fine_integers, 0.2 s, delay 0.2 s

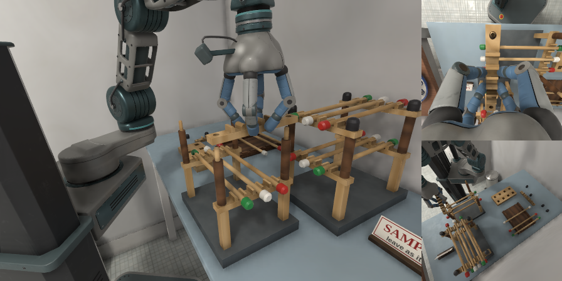R -6 -450 300, 0 0 -100, 98 -18 0, 31, tips 0 -25 156, 27 0 156, 0 26 156, -26 0 156. Base. Camera -411 -436 431, 91 17 -37, 15 -98 -10
-589,-45009,29955,-24101,-20141,12,3140,0,-2476,15585,2675,0,15596,0,2564,15644,-2596,0,15589,0,0,0

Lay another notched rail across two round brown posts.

-611,-44800,29451,-24029,-20228,28,1658,0,-576,14685,-354,0,13879,100,-636,13744,299,0,13989,5,-1,3
